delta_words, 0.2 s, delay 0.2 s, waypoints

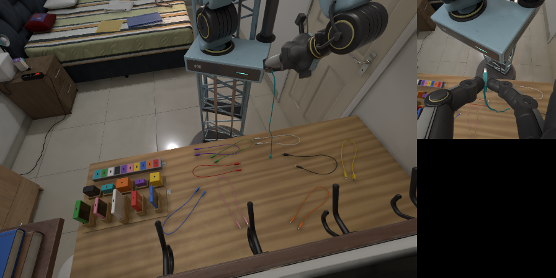R 205 418 592, -32 73 60, 94 20 26, 1, tips 0 -15 175, 30 121 160, 0 10 177, -30 126 155. Camera 1016, -3 81 58, 100 4 0

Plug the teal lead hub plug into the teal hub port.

R left 113 down 33 away 9 ccw 1 tipleft 3 close 1t500531483i500505496m500455468r500499501
